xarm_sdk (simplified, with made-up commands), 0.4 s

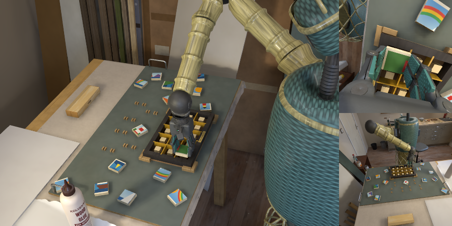R 523 -44 996, -1 1 -100, 100 1 -1, 51. Base. Camera 86 961 2073, 34 -70 -63, -92 -38 -8
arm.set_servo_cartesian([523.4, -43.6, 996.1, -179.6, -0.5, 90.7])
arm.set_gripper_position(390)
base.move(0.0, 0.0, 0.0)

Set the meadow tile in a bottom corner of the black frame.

arm.set_servo_cartesian([524.2, -44.2, 991.1, -179.7, -0.4, 90.7])
arm.set_gripper_position(346)
